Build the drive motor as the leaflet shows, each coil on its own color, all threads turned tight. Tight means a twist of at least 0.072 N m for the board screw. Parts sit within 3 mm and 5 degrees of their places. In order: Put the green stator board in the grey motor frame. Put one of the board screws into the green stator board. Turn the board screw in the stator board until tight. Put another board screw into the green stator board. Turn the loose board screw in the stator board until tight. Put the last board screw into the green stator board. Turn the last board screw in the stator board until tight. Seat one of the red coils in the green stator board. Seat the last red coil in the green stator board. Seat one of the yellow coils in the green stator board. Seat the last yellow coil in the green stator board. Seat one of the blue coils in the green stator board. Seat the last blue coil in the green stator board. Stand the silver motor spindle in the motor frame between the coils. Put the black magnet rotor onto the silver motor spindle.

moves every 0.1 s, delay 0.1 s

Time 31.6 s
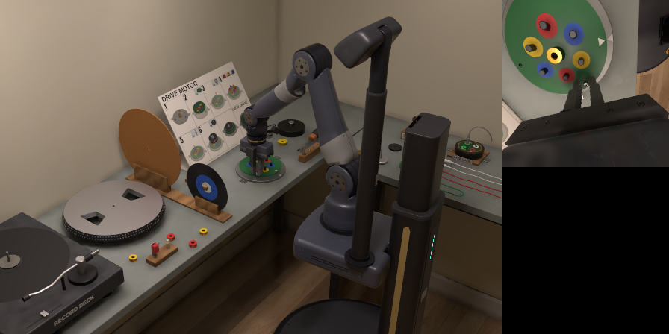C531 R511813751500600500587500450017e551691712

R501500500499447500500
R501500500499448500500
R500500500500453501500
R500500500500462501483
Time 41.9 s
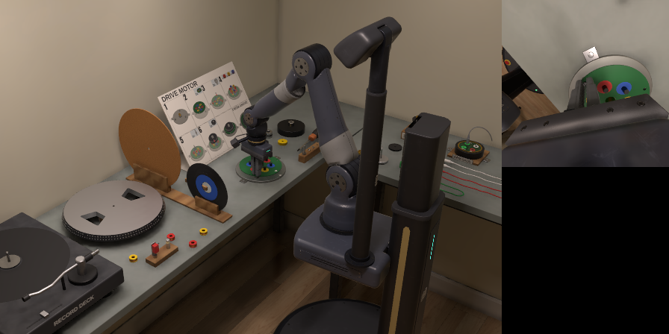C531 R510813750500600500438500579008e551691712

R502499501500553500500
R502499501500551499500
R502499501501546499500
R502499501501538499500
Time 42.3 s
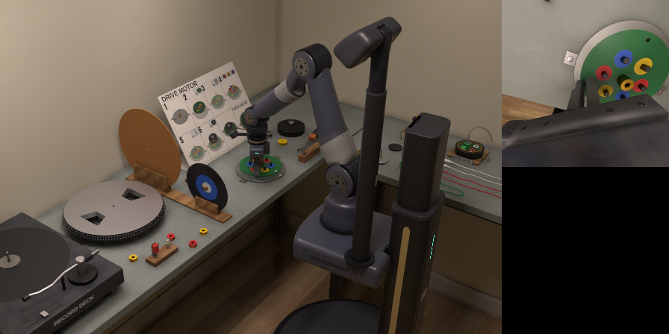C531 R510813750499600499511501599008e551691712

R502499501501522500500
R502499501500508500500
hold
hold
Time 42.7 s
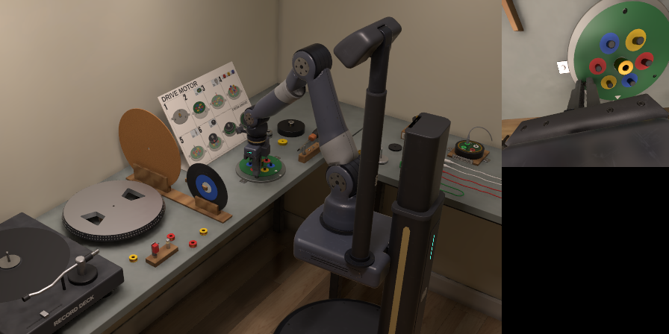C531 R510813750499600500546501589008e551691712

R501500500500500500500
hold
hold
hold
R501500500500500500500
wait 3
R501499500500498500510
R501499501500494499509
R501499501501482499500
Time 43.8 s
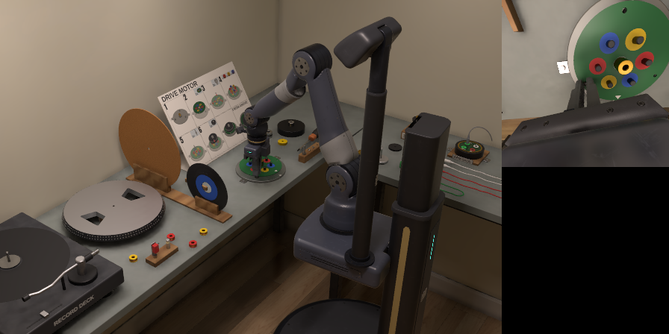C531 R510813750499600499546501589012e551691712

R501500500501468500500
R501500499500455500500
R500499500499448500500
R500499500499445500500
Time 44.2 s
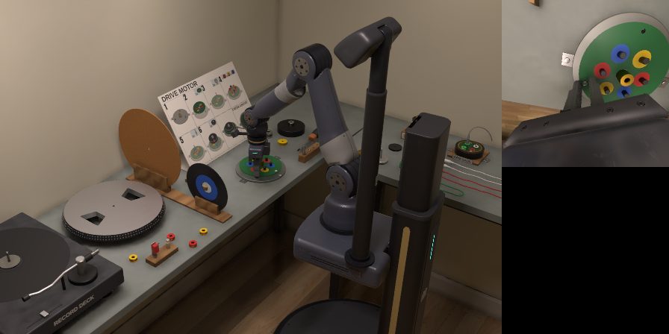C531 R511813750500600500503500600017e551691712

R501500500500443500500
R501500500500444500500
R500499500500445500500
R500499500499443500500
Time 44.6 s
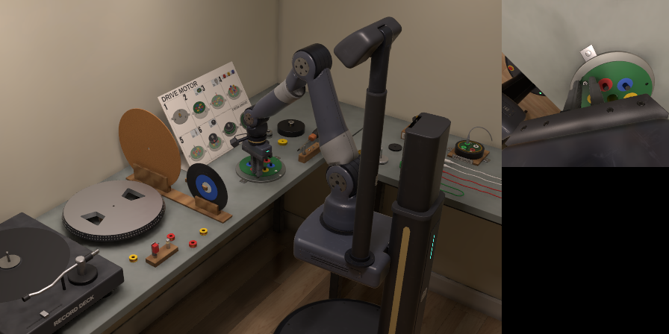C531 R511813750500600500430500571017e551691712

R501500500499444500500
R501500500500444501500
R501500500500444501500
R500499500500444500500
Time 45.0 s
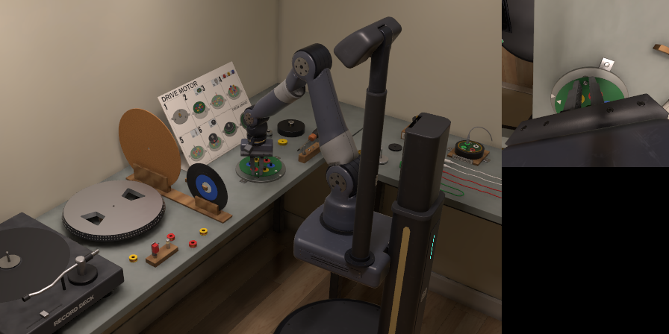C531 R511813751500600500400500495017e551691712

R500500500500445500500
R500500500500445500500
R501500500500445500500
R501499500500444500500
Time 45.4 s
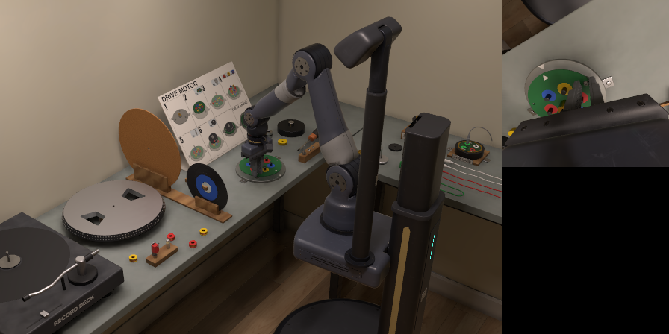C531 R511813751500600500436500423017e551691712

R501499500500444500500
R501499500500443500500
R500500500500444500500
R500500500500444500500
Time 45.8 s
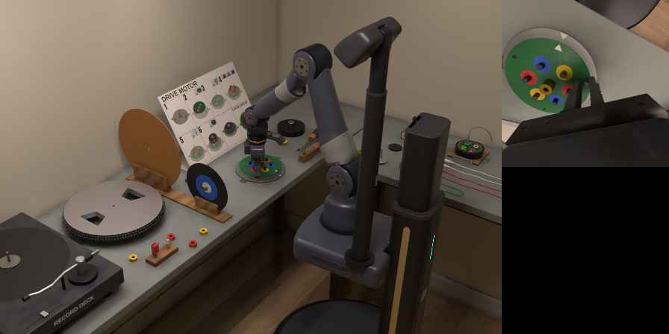C531 R511813751500600500514500401017e551691712

R500500500500445500500
R501499499500445500500
R501499499500445500500
R501500500500451500500
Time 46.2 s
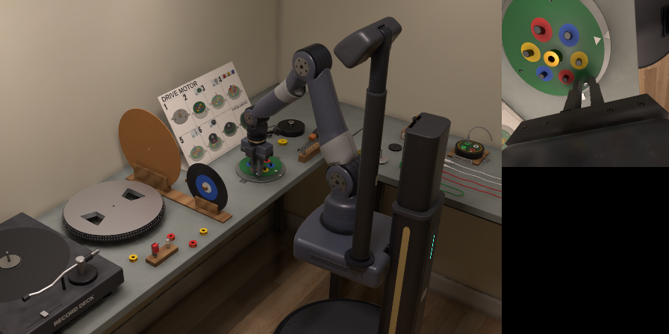C531 R511813751500600500582500443017e551691712

R500500500500459500483
R500500500500475500500
R501499500500492500500
R501499500500513500500
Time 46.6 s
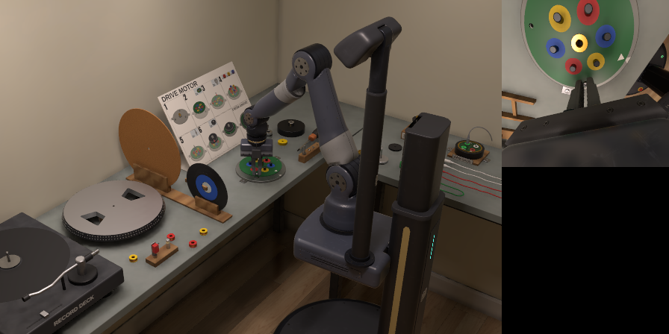C531 R510813750500600500600500498008e551691712

R501499500500529500500
R501499500500542500500
R501499500500549500500
R501499500501552500500
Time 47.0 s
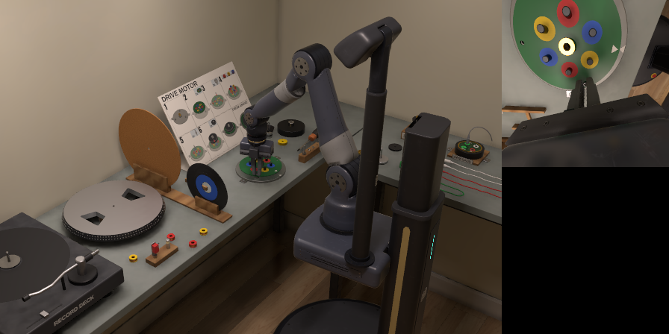C531 R511813750500600499593500463008e551691712

R501499500501551500500
R501499500500553500500
R500499500500552500500
R500499501500551500500
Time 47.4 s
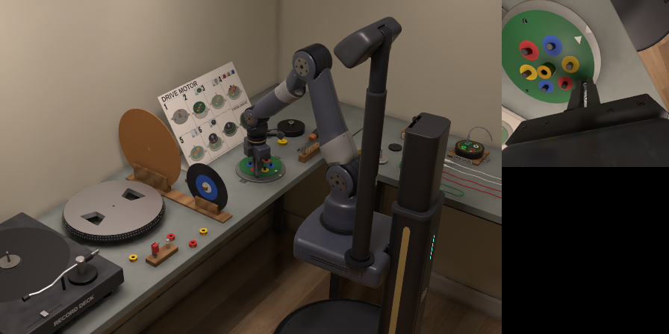C531 R511813750500600500539500408008e551691712

R500499501500552500500
R500499501500552500500
R500499501501552500500
R500499501501551500500
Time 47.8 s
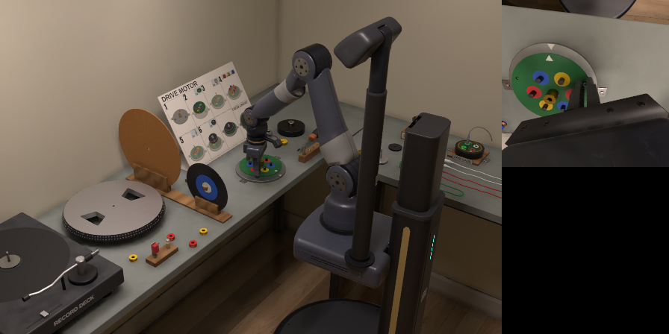C531 R511813750500600499464499407008e551691712

R500499501501552500500
R500499502501552500500
R501499502501552500500
R501499502501552501500
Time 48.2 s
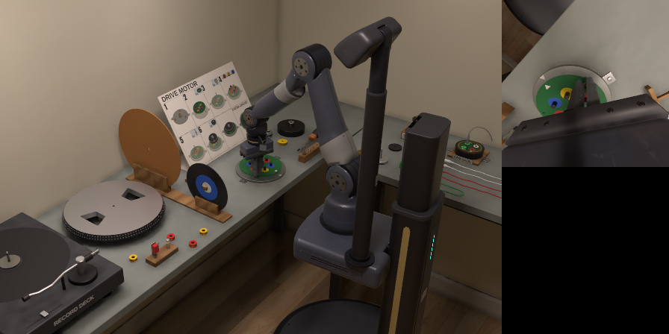C531 R511813750501600499409500458008e551691712

R501499502501552500500
R501499502501552500500
R501499502501552500500
R501499502501551500500
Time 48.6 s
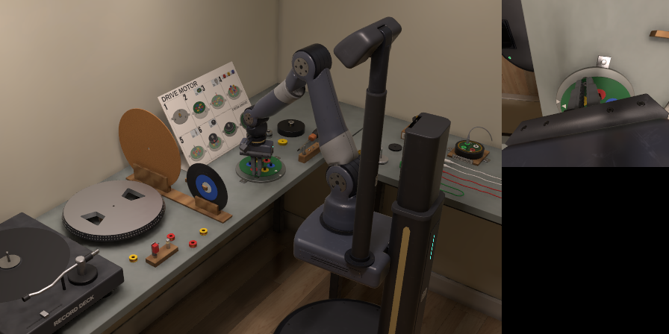C531 R510813750500600499406500534008e551691712

R502499502501551500500
R502499502501552500500
R502499501501552499500
R502499501500553499500
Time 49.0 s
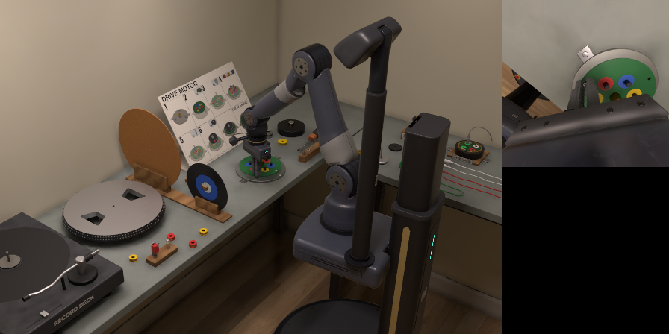C531 R510813750499600499456500590008e551691712

R502499501500552500500
R502499501501545500500
R502499501501537499500
R502499501500522499500
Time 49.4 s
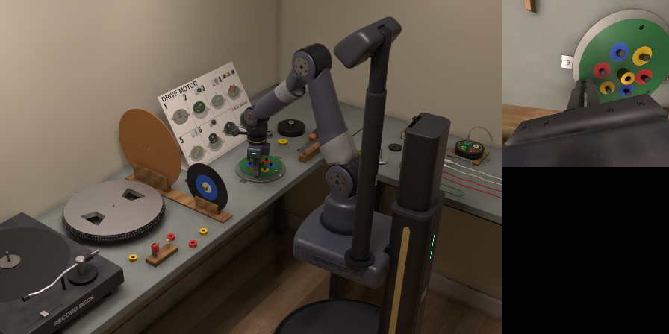C531 R510813750499600500528501596008e551691712

hold
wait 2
R501500500500500500500
hold
hold
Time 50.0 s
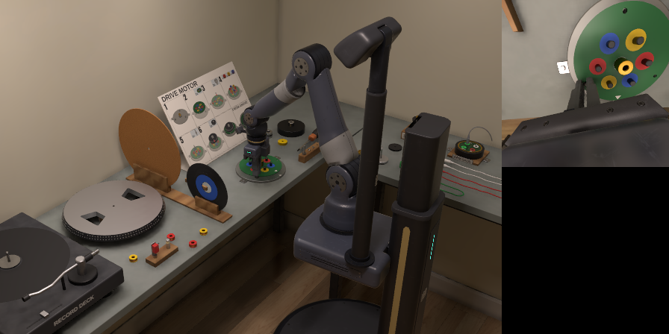C531 R510813750500600499546501589008e551691712

hold
R501499500500498500510
R502499501501495500509
R502499501501483500500
R501499500500469500500
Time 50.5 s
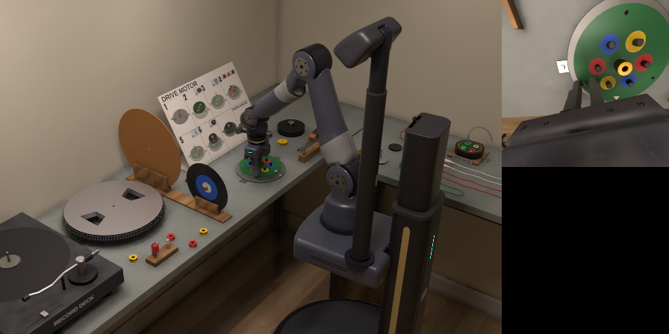C531 R511813751500600500541500591017e551691712

R500499500500457500500
R500500500500451500500
R501500499500448500500
R501500499499448500500
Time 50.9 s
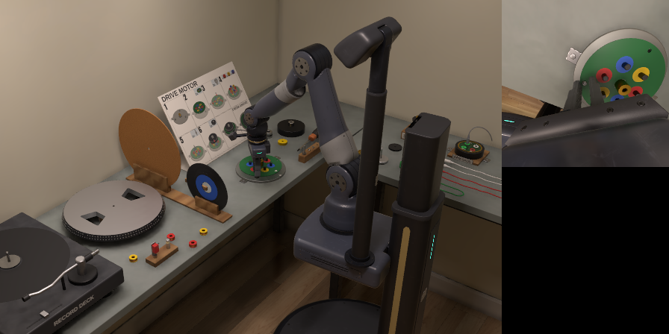C531 R511813751500600500476500597017e551691712

R500499500499447500500
R500499501500448500500
R501500500500447500500
R501500499500448500500
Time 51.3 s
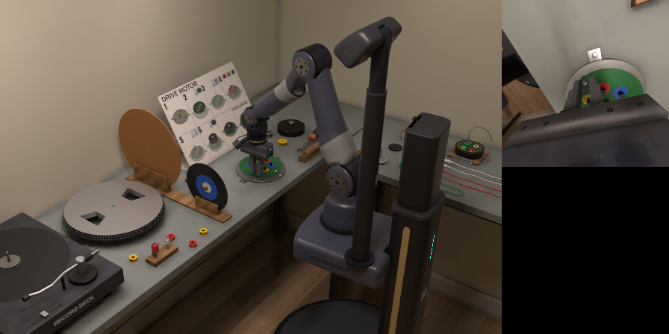C531 R511813751500600500415500552017e551691712

R500500500500446500500
R500499500500446500500
R501499500499446500500
R501500500499448500500
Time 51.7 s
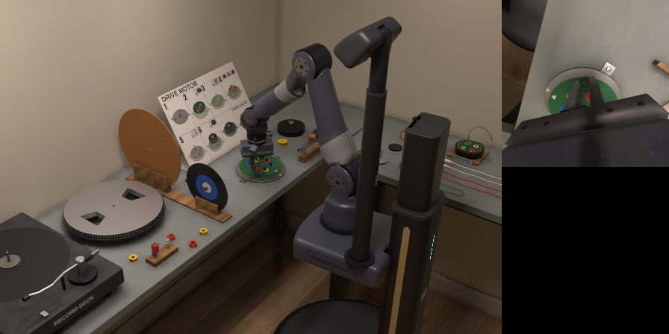C531 R511813750500600500403500476017e551691712

R501500500500447500500
R500500500500447500500
R500499500500446500500
R500499500500446500500
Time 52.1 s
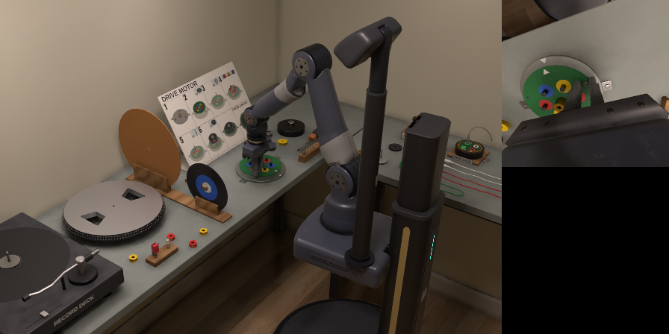C531 R511813751500600500449500414017e551691712

R501499500500447500500
R501500500500446500500
R501500500499447500500
R501500500499446500500
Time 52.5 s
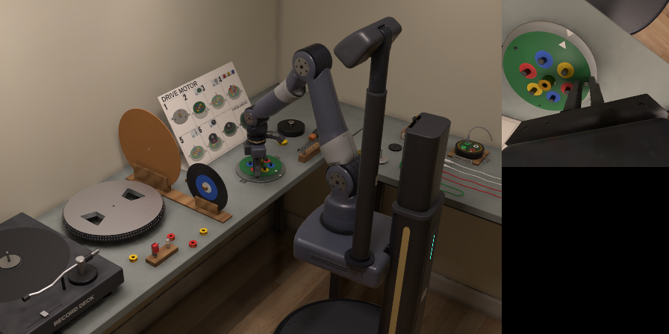C531 R511813751500600500525500403017e551691712

R500500500500446500500
R500500500500447500500
R501499499500448500500
R501499500500446501500
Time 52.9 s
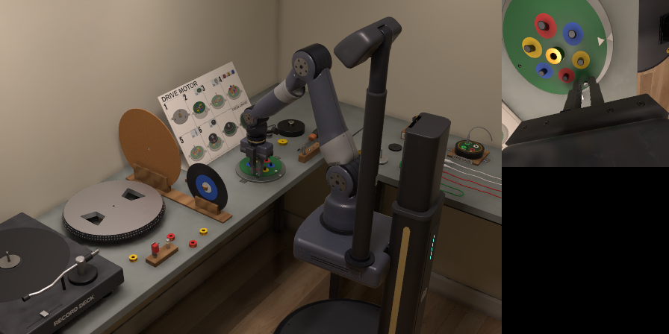C531 R511813751500600500586499449017e551691712

R501499500500446501500
R500500500500449500500
R500500500500454500500
R500500500500462500483
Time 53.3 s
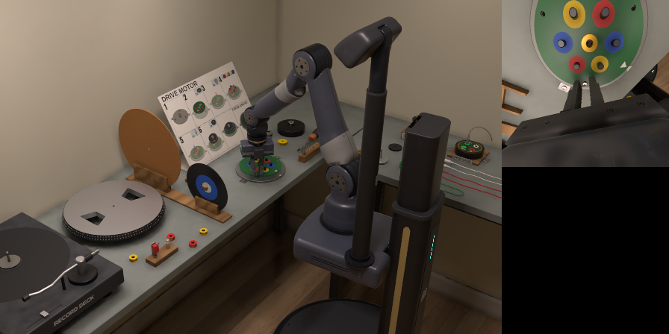C531 R511813751500600500597500524017e551691712

R501499500500476500500
R501499500500490500500
hold
R502499500500500500500
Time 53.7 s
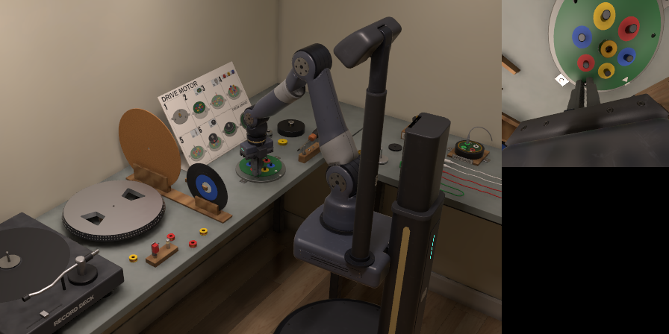C531 R510813751500600500586500551008e551691712

hold
hold
R502499500500516499500
R502499500500533499500
R502499500500544500500
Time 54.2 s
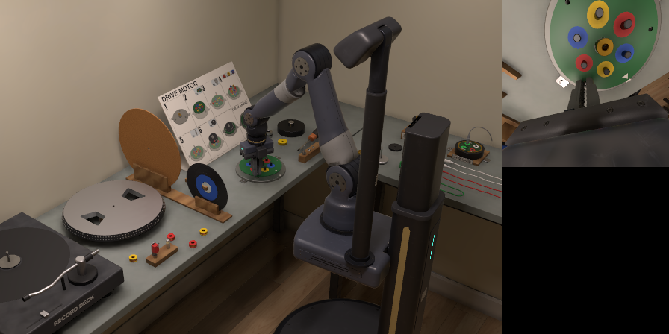C531 R510813751500600500592500538007e551691712

R502499500500551500500
R501499500500553500500
R501499500500553499500
R501499500500540500500
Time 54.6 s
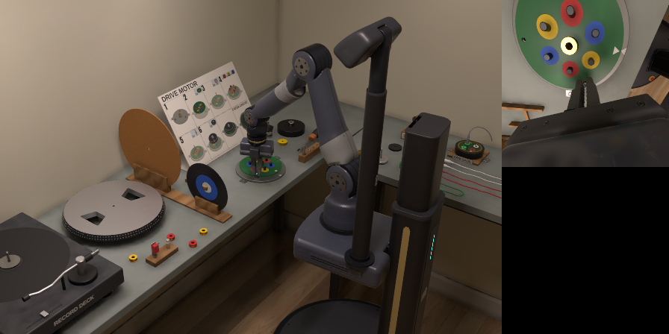C531 R511813751500600500594500466007e551691712

R501499500500526500500
R501499500500520500500
R501499500500518500500
R501499500500517500500
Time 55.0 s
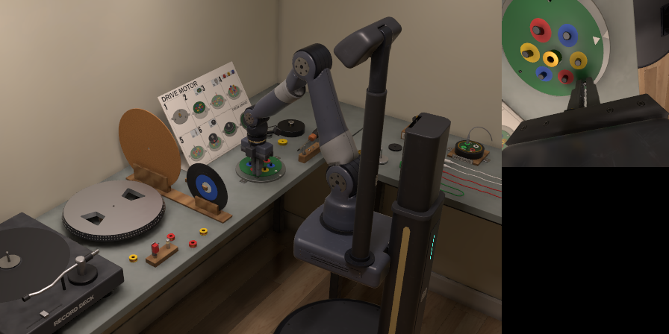C531 R511813750500600500575500434007e551691712

R501499500500520500500
R500499500500533500500
R500499500500545500500
R500499500501552500500
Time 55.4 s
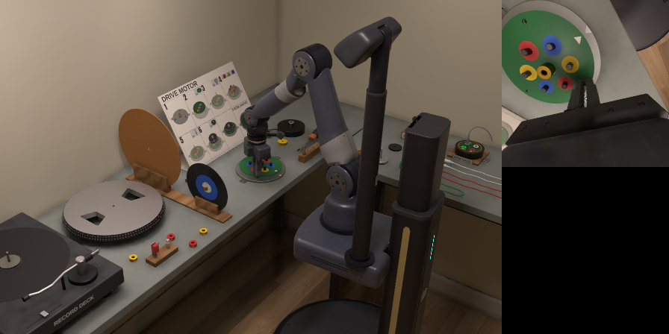C531 R511813750500600499539500408007e551691712

R500499501501553500500
R500499501500553500500
R500499501500553500500
R500499501500553500500
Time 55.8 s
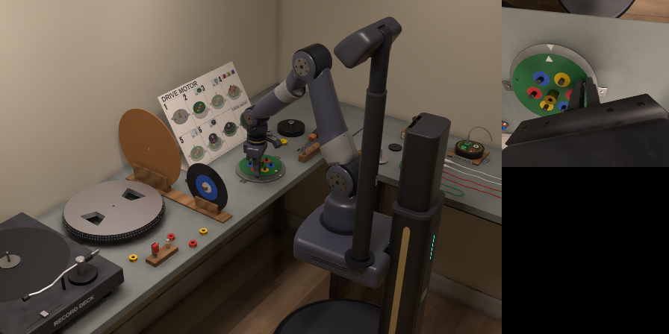C531 R511813750500600499462500408007e551691712

R500499501501553500500
R500499502501555500500
R500499502501555500500
R501499502501554500500
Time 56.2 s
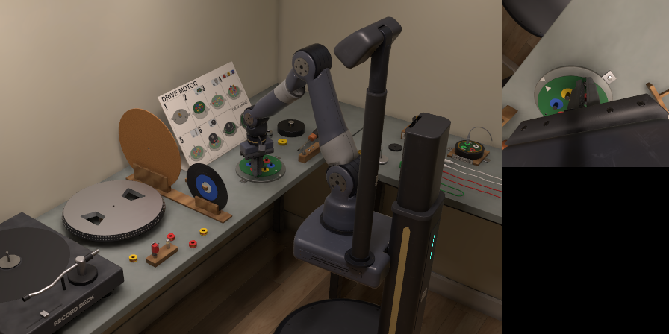C531 R511813750500600499407500463007e551691712

R501499501501551500500
R501500500500498500500
hold
hold
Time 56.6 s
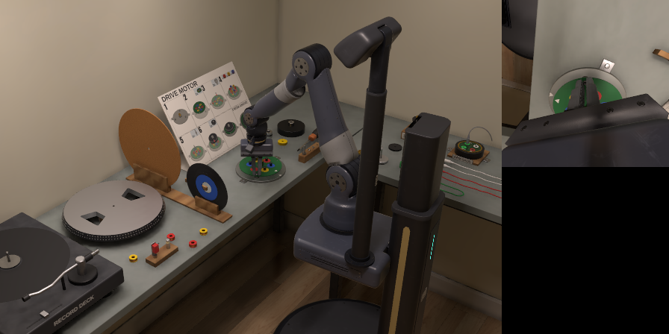C531 R510813750500600500400500491007e551691712

hold
hold
R501500499500521500500
R501500499500541500500
R501500500500550500500
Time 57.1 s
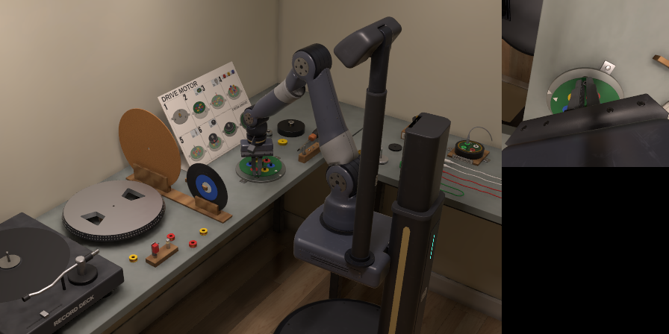C531 R510813750500600500400500501007e551691712

R501500500500548500500
R501500500500533500500
R500500500500519500500
R500500500500526499500
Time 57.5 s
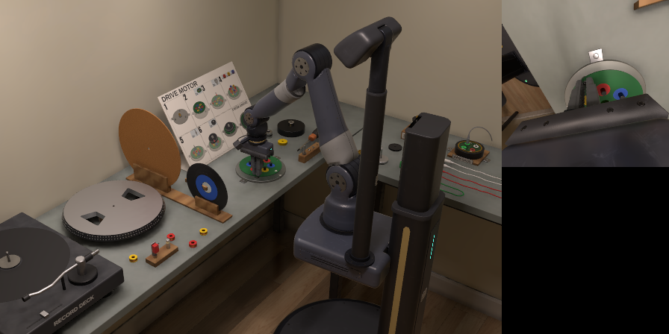C531 R511813750500600499420500560007e551691712

R500500500500541499500
R500500500501548500500
R501500500501547500500
R501500500500531500500
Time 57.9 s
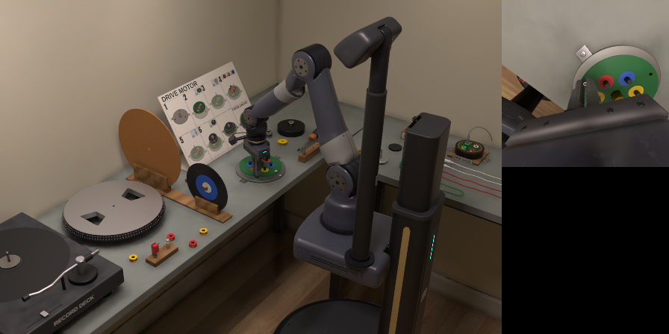C531 R510813750501600499453501588007e551691712

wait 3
R500500500500500500510
R500500500500500500509
hold
hold
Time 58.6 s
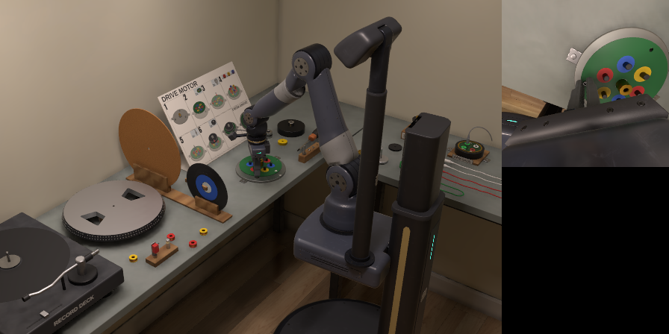C531 R511813750500600499487501599008e551691712

hold
hold
R501499500
R501499500
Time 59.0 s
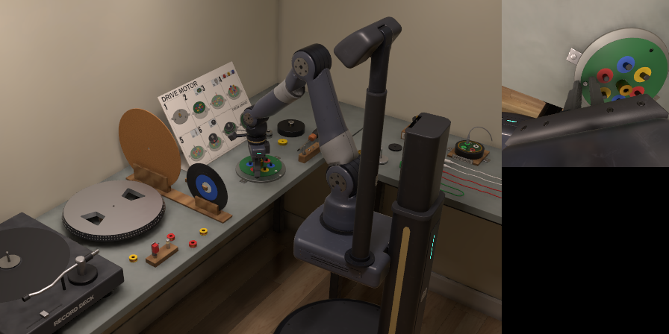C531 R510813750500600499487501599017e551691712

hold
hold
R501494500
R501486500
R503473502500499500500
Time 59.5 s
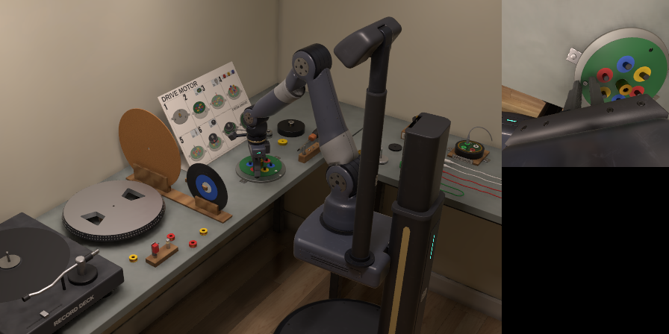C531 R510812750500600499487501599017e551691712

R507464506501497500503
R517463514501493500500
R527468522500489500500
R534481528499486500500
